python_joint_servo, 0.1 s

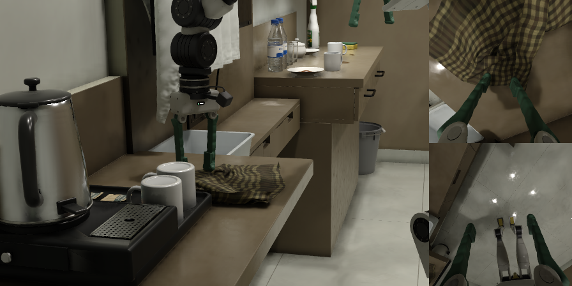R joints 160 -2 -109 94 -67 35 -173, 512 23 1010, 0 0 -100, 0 -100 0, 124. L joints 98 118 -99 92 -56 10 71, 140 814 771, 0 2 -100, -9 100 2, 48. Torso joints 336. Camera -1189 1466 1182, 86 -45 -24, -47 -88 -3
right.servo_j([2.800, -0.042, -1.902, 1.641, -1.163, 0.604, -3.011])
right.gripper.move(0.124)
left.servo_j([1.704, 2.053, -1.733, 1.601, -0.978, 0.172, 1.247])
left.gripper.move(0.048)
torso.move(0.336)

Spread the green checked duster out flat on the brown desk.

left.servo_j([1.676, 2.071, -1.669, 1.595, -1.022, 0.199, 1.230])
